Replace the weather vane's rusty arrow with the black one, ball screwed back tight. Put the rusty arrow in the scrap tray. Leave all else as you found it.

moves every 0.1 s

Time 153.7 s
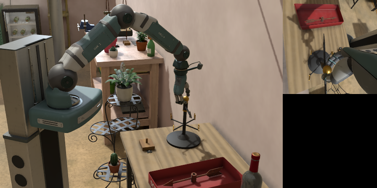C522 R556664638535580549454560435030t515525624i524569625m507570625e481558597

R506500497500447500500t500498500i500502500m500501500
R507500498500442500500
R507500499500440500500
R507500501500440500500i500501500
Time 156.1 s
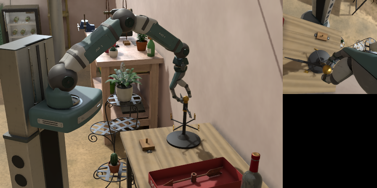C522 R555664640559580486423560519033t515523624i524571625m507571625e482564603

R500500493500443500500
R501500494500449501500
R501500496500468501500
R500500498500487500500
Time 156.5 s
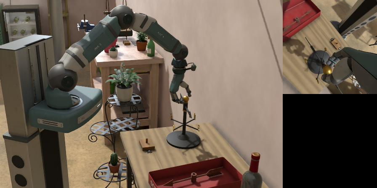C522 R555664639556580521425560472033t515523624i524571625m507571625e481560600

hold
hold
R500500500500502500500t500505500i500496500m500496500
R500500501500503500500
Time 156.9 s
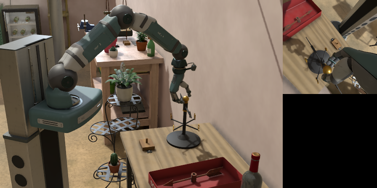C522 R555664639557580520425560473029t515525624i524569625m507569625e481559600

R500500501500504500500t500505500i500496500m500496500
R500500501500507500500t500500499i500496500m499501500
R499500503500523500500t500499500i500495500
R499500505500541500500t500503500i500499500m500499500
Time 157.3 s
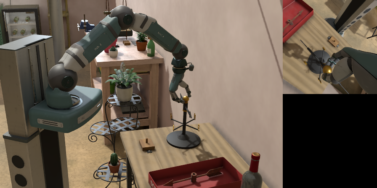C522 R555664639560580507421560491027t515525624i524566626m506569625e481560601

R500500507500553500500t501507499i499498499m500497499
R502500508500558500500t501510498i499497499m500496499
R504500507500560500500i499496499m500496499
R505500506500560500500t500507498
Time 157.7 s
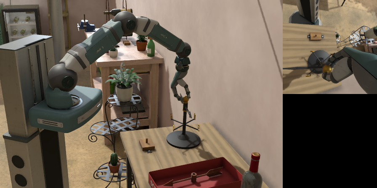C522 R555664640549580466434560545024t516528624i524567626m506568625e484566604

R506500505500560500500t499508498
R507500504500560500500i499495499m500496499
R508500503500560499500t499509498
R508501501500560499500
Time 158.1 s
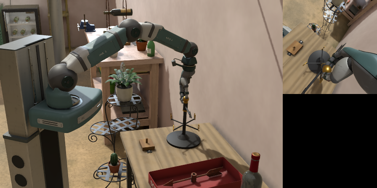C522 R556664641500580440499560580024t516528624i524566626m507567625e488574606

R508500499500560499500
R508500498500560500500
R507500496500560500500
R507500495500560499500t498511497
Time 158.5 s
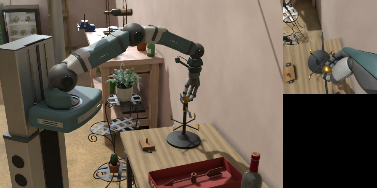C522 R557664640455579460559561553024t516527625i524566626m506567625e492578603

R505500493500560499500
R504500493500560499500
R503500492500560500500
R501500492500560500500
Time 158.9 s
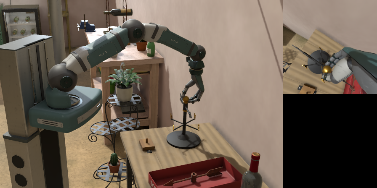C522 R557664640440580507579560490024t514527624i524565625m506567625e492573599

R499500491500561500500
R497500492500560500500
R496500493500560500500
R494500494500560500500
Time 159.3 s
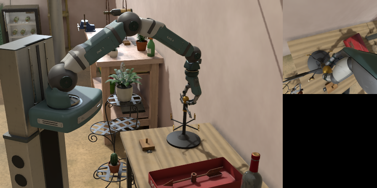C522 R557664639466580550544560434024t513527624i524565625m506567625e488566596

R493500495500560500500
R492500497500560500500t502511498
R492500499500560500500
R493500501500559501500
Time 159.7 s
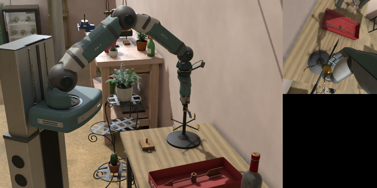C522 R556664638516580558479560423024t514527625i524565626m506567625e483560596

R493501502500557501500
R494501503500551500500
R497501502500532500500
R499501501500513500500
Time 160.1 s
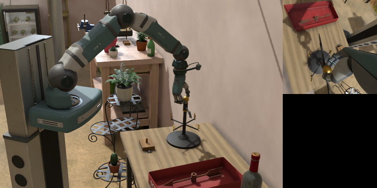C522 R555665639546580540440560448024t514527625i524565626m506567625e481559598

hold
hold
R500500499500498501500t501508498i500497499m500497499
R500500499500497500500t500503500i500499500m500499500
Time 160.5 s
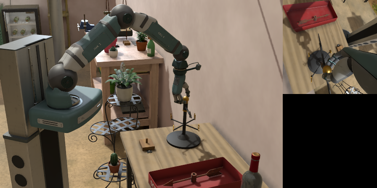C522 R555665639545580540440560447024t515527625i524566625m506567625e481559598

R500501499500496500500t500499500i500501500m500501500
R501500499500493500500t500497500i500503500m500504500
R503500498500477500500t500496500i500504500m500505500
R505500497500458500500i500504500m500502500
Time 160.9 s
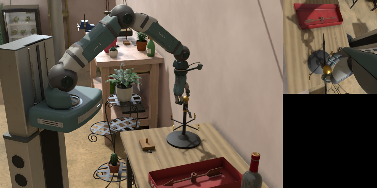C522 R556665638535580549453560435032t514523625i524569626m506571625e481559598

R506500497500446500500
R507500498500442500500
R507500500500440500500
R508500501500440500500
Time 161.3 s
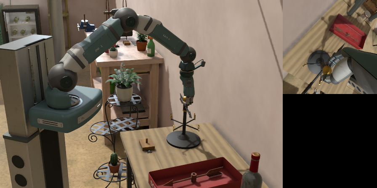C522 R556665638494580560508560420033t514522625i524571626m506571625e485561595

R507500503500440500500
R506500504500440500500t501500500
R505499505500440500500
R503499506501440500500
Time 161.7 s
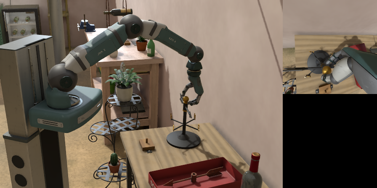C522 R557665639447580529569561460033t515522625i524571626m506571625e490568596

R502500507501440500500
R500500507501440500500
R499500507501440500500
R497500507500441500500
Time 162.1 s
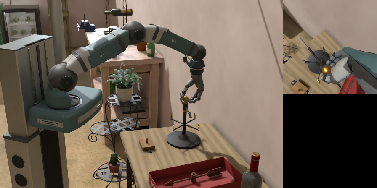C522 R557665640443580479575561527033t515522625i524571626m506571625e492576600

R496500507500441500500
R495500505500441500500
R494499504500440500500
R493499502500440500500
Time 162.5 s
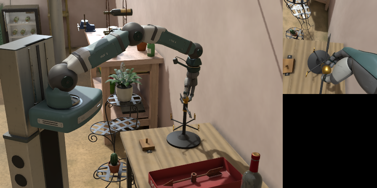C522 R557665641477580444530560574033t515522625i524571626m506571625e491578604

R493499501500440500500
R492500499500440500500
R492500498500440500500
R493500497500440500500
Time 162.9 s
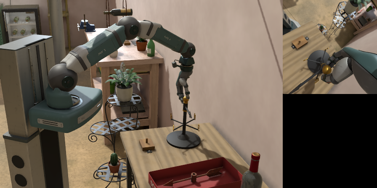C522 R555665641528580447463560571033t515522625i524571626m506571625e487572605

R494500495500440500500
R496500494500440500500
R497499493500440500500
R498499492500441500500
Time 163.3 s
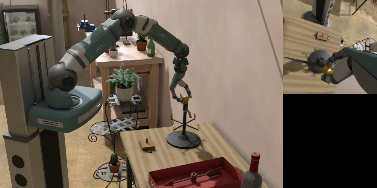C522 R555665640559580486423560519033t515522625i524571626m506571625e482564603

R499500492500444501500
R501500494500449501500
R501500497500467500500
R500500499500487500500
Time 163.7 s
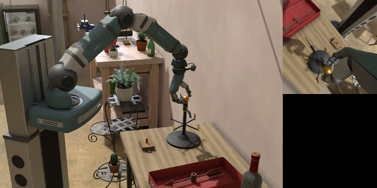C522 R555665639557580521425560473033t515522625i524571626m506571625e481560600

hold
hold
R500500500500502500500t500507500i500494500m500496501
R500500500500503500500
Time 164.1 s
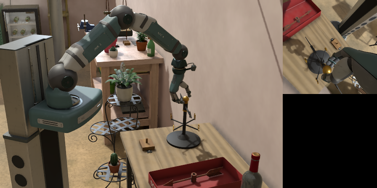C522 R555665639557580520425560473028t515525625i524568626m506569625e481560600

R500500500500503500500t500507499i500494500m500495500
R500500500500503500500t500501499i500499499m500494499
R500500500500504500500t500505499i499498499m500498499
R500500501500507500500t501508498i499497499m500497499
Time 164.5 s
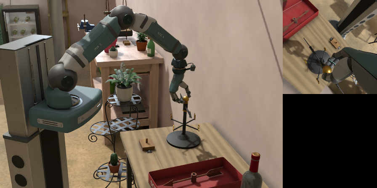C522 R555665639558580517423560477025t515526625i524566625m506567626e481560600

R500499503500523500500
R499500505500541500500t501507499
R500500507500553500500t500506499
R502500507500558500500
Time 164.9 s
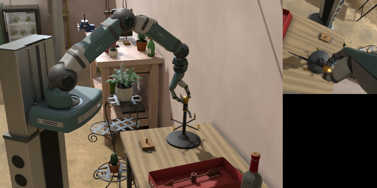C522 R555665640557580482424560524025t515527625i524566625m507568626e482563603

R504500507500560499500
R505500506500559499500
R506500505500559499500
R507500503500560500500
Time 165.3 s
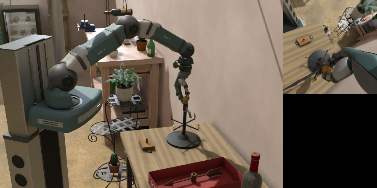C522 R555665641524580445468560573025t516527625i524566625m507567626e486571605

R508500502500560500500
R508500500500560499500
R508500499500560499500
R508500497500559499500
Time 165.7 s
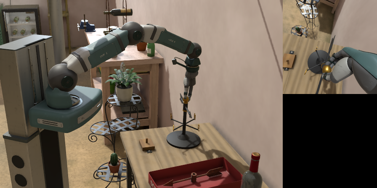C522 R556665641480580443526560575025t516527625i524566625m507567626e490577605

R507500496500559500500
R506500495500560500500
R505500493500560499500
R503500493500559499500
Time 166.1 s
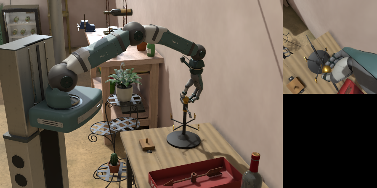C522 R557665640442580483577560522025t516526625i524565625m506566626e492576601

R502500492500560500500
R500500492500559500500
R498500492500560500500
R497500493500560500500
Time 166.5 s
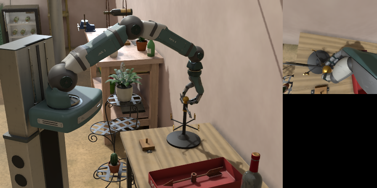C522 R557665639449580532567560457025t515526625i524565625m506566625e490569597

R496500494500559500500
R494500495500559500500
R493500496500560500500
R493500497500560500500
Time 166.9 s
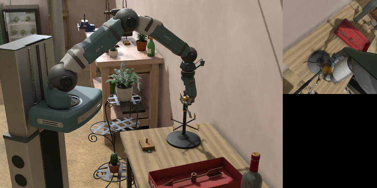C522 R556665638491580560513560421025t514526625i524565625m506566625e486562595

R492500499500560500500
R493500501500559500500
R493500503500557501500
R495500504500551501500
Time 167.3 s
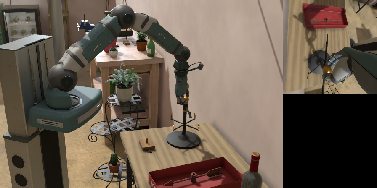C522 R555665638537580547451560437025t514526625i524565625m506567625e482559597

R497500503500532500500
R499500501500513500500
hold
hold
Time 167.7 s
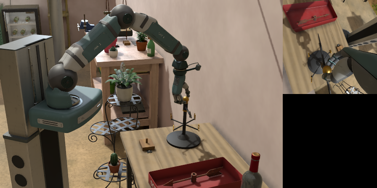C522 R555665638546580539439560448025t514526625i524565625m506567626e481559598

R500500500500498500500t501505499i500499500m500498499
R501500499500497500500t500502500m500499500
R501500499500496500500t500499500i500501500m500501500
R501500499500493500500t500497500i500503500m500503500
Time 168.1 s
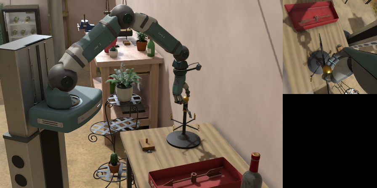C522 R555665638544580541441560446026t514526625i524566626m506567626e481559598

R502500498500477500500t500495500i500505500m500505500
R504500497500459500500
R506500497500447500500t500498500m500501500
R507500498500442500500
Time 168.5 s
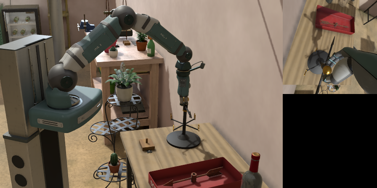C522 R556665638513580559482560422035t514521625i524571626m506572626e483560596

R508500499500440500500t501501500
R508500501500440500500
R506500503500440500500
R505500504500440500500
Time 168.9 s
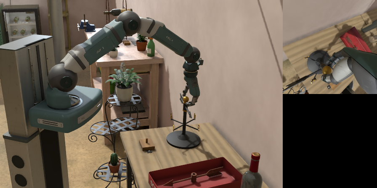C522 R557665639464580548547560435034t515522625i524571626m506571626e487565596

R505500505501440499500
R504500506501440499500
R502500507500441500500
R500500508500440500500
